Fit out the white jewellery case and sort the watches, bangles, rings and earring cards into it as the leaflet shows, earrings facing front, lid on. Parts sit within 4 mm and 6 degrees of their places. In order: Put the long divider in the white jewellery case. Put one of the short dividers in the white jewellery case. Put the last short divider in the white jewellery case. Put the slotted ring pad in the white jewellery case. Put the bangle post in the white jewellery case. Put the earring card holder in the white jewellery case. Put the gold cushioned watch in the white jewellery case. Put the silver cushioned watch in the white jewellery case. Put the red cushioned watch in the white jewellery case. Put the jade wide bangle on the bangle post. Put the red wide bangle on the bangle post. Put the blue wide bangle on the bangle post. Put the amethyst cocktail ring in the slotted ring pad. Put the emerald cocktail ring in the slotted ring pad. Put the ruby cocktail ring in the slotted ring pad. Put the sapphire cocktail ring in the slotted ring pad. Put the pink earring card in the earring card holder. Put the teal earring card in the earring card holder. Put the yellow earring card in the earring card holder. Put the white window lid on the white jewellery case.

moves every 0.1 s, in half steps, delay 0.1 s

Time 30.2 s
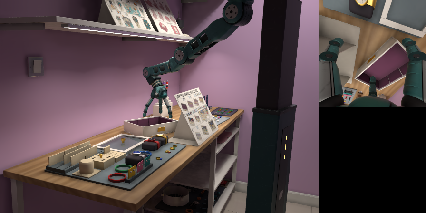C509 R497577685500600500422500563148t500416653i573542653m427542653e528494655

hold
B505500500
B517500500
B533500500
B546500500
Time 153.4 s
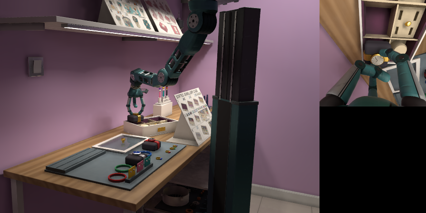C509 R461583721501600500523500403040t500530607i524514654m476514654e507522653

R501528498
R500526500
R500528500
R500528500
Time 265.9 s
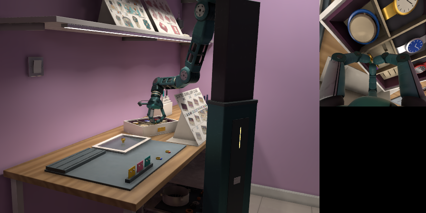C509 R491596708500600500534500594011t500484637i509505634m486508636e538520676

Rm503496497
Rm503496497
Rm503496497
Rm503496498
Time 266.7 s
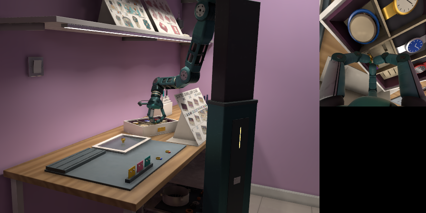C509 R491596708500600500534500594011t500484637i509505634m486508637e538520676

R500512500500502500500m503496497
R500518500m503496497
R500514500m503496497
Rm503496497
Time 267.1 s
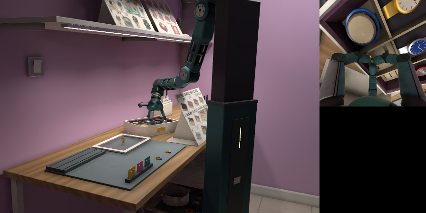C509 R491599708500600500535500594011t500484637i509505634m487508636e537520677

Rm502496497
Rm502496497
Rt500502499m502497498
Rt500501500m501499500
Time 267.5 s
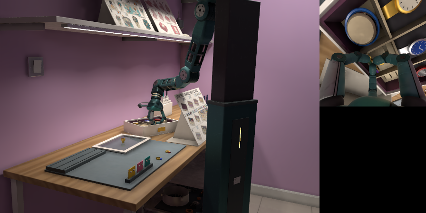C509 R491599708500600500535500594011t500484637i509505634m486508636e537520677

Rt500499500m500500501
Ri501501500m499501500
hold
Ri504502501m499500500
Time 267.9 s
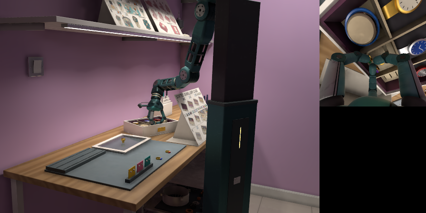C509 R491599708500600500535500594013t500483637i509505634m486508636e537520677

hold
Rt500501500i503502502
R500496500t500498500i504503501m498501500
R500476500t500496500i506503501m497502500
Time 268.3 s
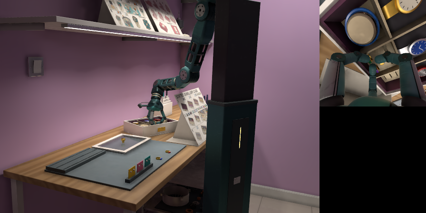C509 R491599708500600500535500594015t500484637i513507636m485508637e537520677

R499452498501500502500
R500432490505494503500
R501426476511488504500
R501444446514480504500
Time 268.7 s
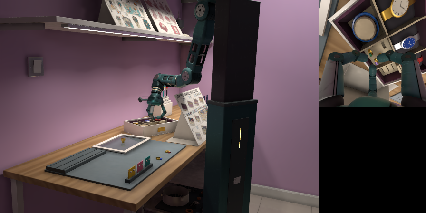C509 R491586706498600504531497595024t500480637i518510636m483510637e541522671

R498470417517472505500
R495490397515462503500
R492498387516452500500
R493502385514444499500
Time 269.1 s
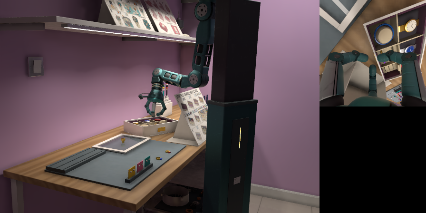C509 R490582690494599513510487599024t500479637i518510636m482510637e547524661

R496502386514440499500
R505500387514438502500
R512500386514436502500
R523502387513436500500
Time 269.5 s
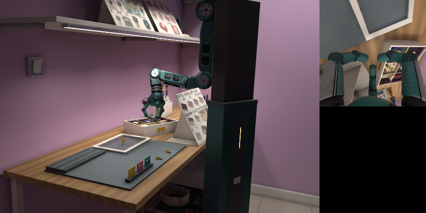C509 R490582663485596522463474589024t500479637i518510636m482510637e557524655

R530502390513436500500
R537502392513438500500
R542502392510440500500
R546502394509442498500
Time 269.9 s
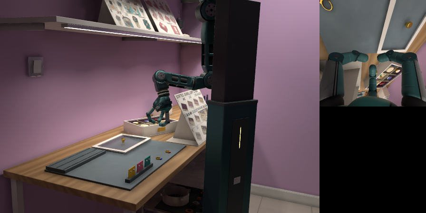C509 R496582643476594523432467565024t500479637i518510636m482510637e561524656

R549508397509444498500
R544526401513444494500
R539546411521444488500
R525562435529448482500
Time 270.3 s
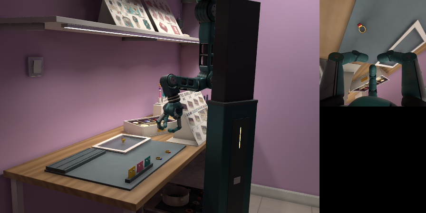C509 R506587620469593522409464523024t500479637i518510636m482510637e556525656

R514574456534454478500
R506572475532462480500
R503562488523472484500
R502542499513484490500
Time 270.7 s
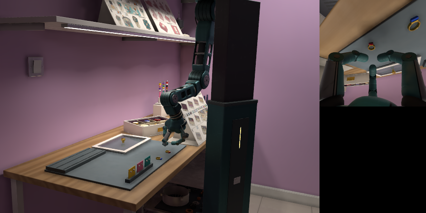C509 R508602614473590535404475489024t500479637i518510636m482510637e544523641

R501520502
hold
hold
hold
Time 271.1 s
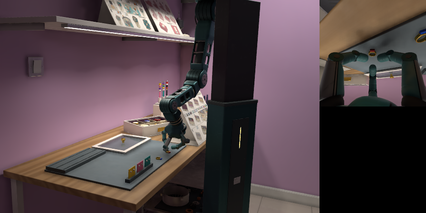C509 R508604614474590536404477486024t500479637i518510636m482510637e543522639

hold
R501512502
R503524500500500497500
R503526500
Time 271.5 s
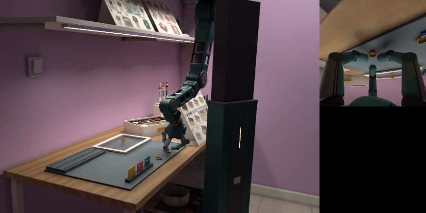C509 R509606614474590536403478486024t500479637i518510636m482510637e543522639

R500520500
R501512502
hold
R500502500
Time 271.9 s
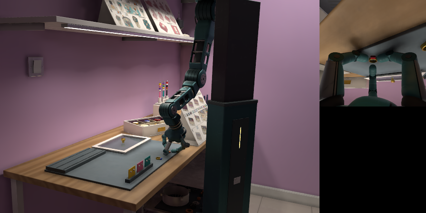C509 R509609614475590536403479486024t500480636i517510636m482510637e541521637

hold
Rt500503501i498499501m503498500
Rt500505501i496498501m505497500
hold
Rt500504500i496498501m505497500
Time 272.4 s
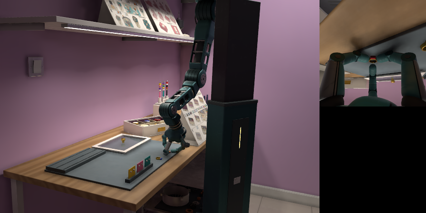C509 R509609614475590536403479486017t500484637i515509636m486508637e541521637

Rt500504500i496498500m505497500
Rt500500499i499499499m501499499
Rt500502497i496498497m503498497
Rt500505495i493496494m504497495
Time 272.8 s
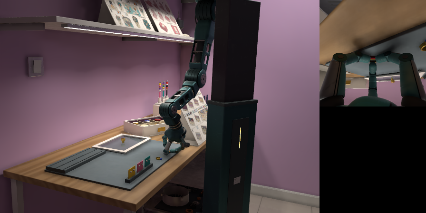C509 R509609614475590536403479486012t500485637i514508637m490506636e541521637

Ri492496494m505497495
Ri493496495m504498497
hold
Rt500504498i495497497m498501502
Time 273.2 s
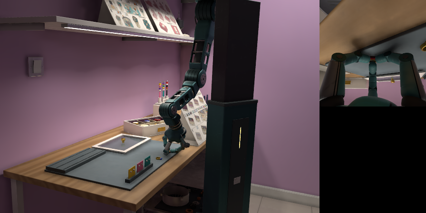C509 R509609614475590536403479486009t500484636i514508636m495503631e541521637

Rt500502498i497498498m496502503
R500498500
R500482500t500503498i496498498m498501501
R500464500498500501500i497498498
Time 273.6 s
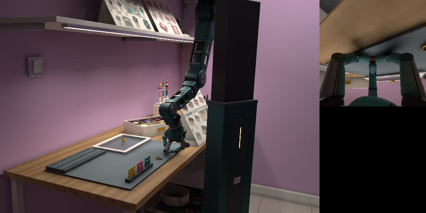C509 R509608614475590536403479486011t500484636i514508636m491505634e541522638

R500450500492500506500
R500442503485502510500
R501440507477502513500t500504498i495497497m501499499
R496438514471504518500i494496496m502499499
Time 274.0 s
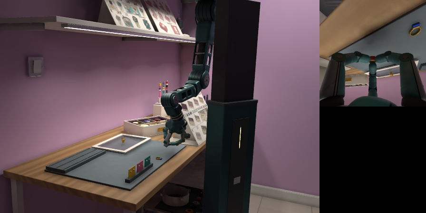C509 R509597614470592526405472490011t500484636i514508636m491505634e549524648

R484434528470502524500t500505497m502499498
R469432545471500525500i493495495m503499498
R453446563482496522500t500506496
R437462575495494519500
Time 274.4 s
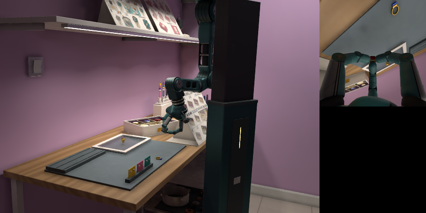C509 R503583622456589509410456496009t500484636i514508636m494503632e561524661

R428480583505492516500
R425492585512490511500
R424498588514490504500
R426500590516490500500
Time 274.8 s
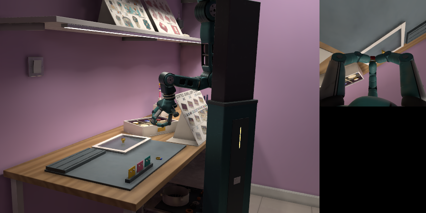C509 R488581640449586510414450488009t500484636i514508636m495503632e562524658

R430500592514490499500
R435500595513490494500
R444500600511492491500
R454500606511494488500
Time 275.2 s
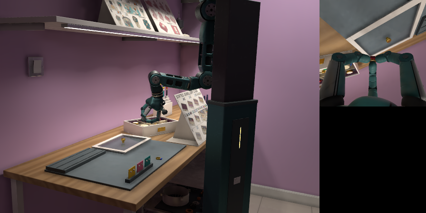C509 R475581660452587513413455478009t500484636i514508636m495503632e553524655

R471498612509494485500
R488498614508494484500
R510500612506494482500
R526500610505494481500
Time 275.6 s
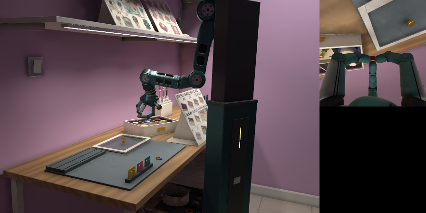C509 R471581680460590514411464473009t500484636i514508636m495503632e545524656

R540498609502496480500
R548500605501498479500
R545506602497500474500
R537516595493504472500
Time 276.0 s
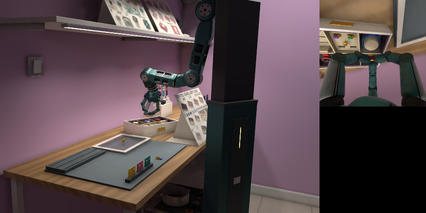C509 R481581704475596513407480470009t500484636i514508636m495503632e539523663

R524530573488510472500
R512542547485514471500
R501548524484514474500
R499550511488512479500
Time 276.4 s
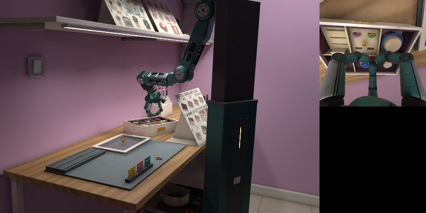C509 R485589715495600503402496479009t500484636i514508636m495503632e525517674

R501548504493506488500
R501544502
R498528504
R493508508
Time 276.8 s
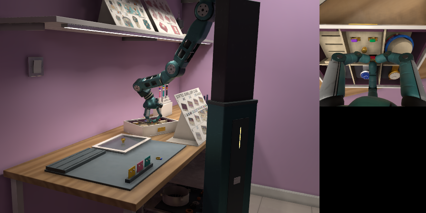C509 R485598716501600500402501482009t500484636i514508636m495503632e517512680

R493496508t500505497i494495495m499501501
R494492505t500503498i496497497m497502502
R494488505t500502499i497497498m496502503
R495486507i497497498
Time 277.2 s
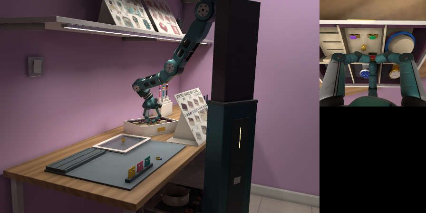C509 R484597717500600500402500482010t500484637i514508636m492504633e516511681

R495488509i497497497
R492492512i497497497
R489496512
R489498512i498497498
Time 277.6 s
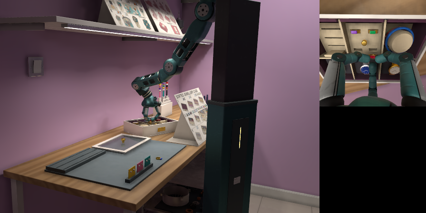C509 R482595719500600500402500482011t500484637i513508636m491505634e514509683

R493500508
hold
R505498493t500503498i498497498
R513496484i498497499
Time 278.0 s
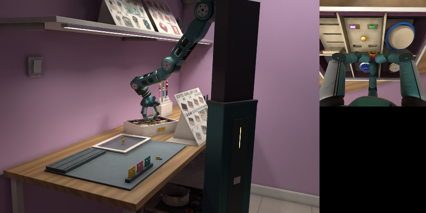C509 R481595720500600500402500482011t500484637i513508636m491505634e513508684

R513500484i498497499
R508506491i498497498
R505506496i498497498
R502504499i498497498
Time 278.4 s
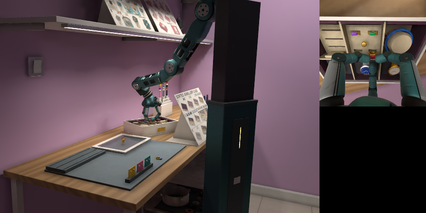C509 R484595717500600500402500482012t500484637i514508636m491505634e516511681

Ri498497498
Ri498497498
Ri498497498
Ri498497498
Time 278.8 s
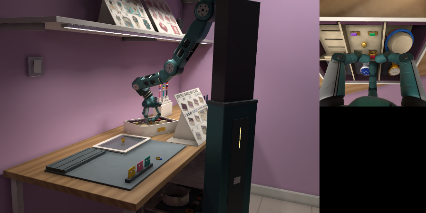C509 R484595717500600500402500482012t500484637i514508636m491505634e516511681

Ri498497498
Ri498497498
Ri498497498
Ri498497498
Ri498497498
R500502500496500498500i498497498
R498506501492500496500i498497498
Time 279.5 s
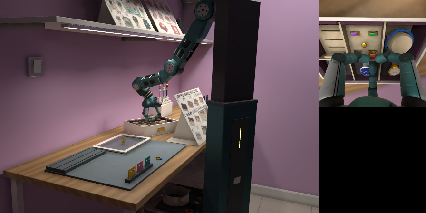C509 R484596717501600499402501482012t500484637i514508636m491505634e515510682

R497514502i498497498
R498520501i498497498
R502516499i498497498
Ri498497498
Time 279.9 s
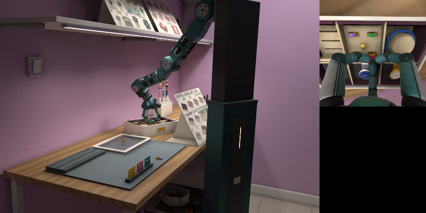C509 R483599717502600496402501482012t500484637i514508636m491505634e512507685

Ri498497498
Ri497496497m501500499
Ri498497498m500500499
Ri498497498m499500500
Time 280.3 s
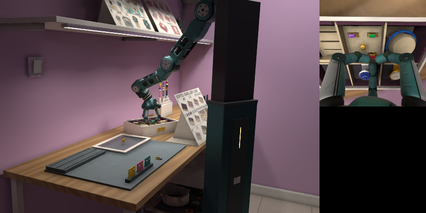C509 R483599717502600497402501482011t500484637i514508636m491505634e511506685

R500500503i498497498m500500501
Ri498497498
Ri498497498
Ri497496498m501500500
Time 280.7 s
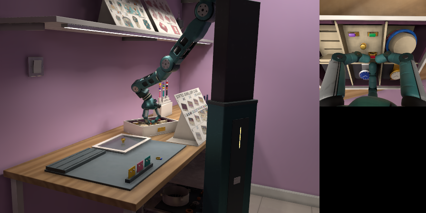C509 R483599718502600497402501482011t500484637i514508636m491505634e511506685

Rt500504497i496495497m501499499
Ri497496497m500500499
Rt500502499i499498499
Rt500500501i500500499m499500501
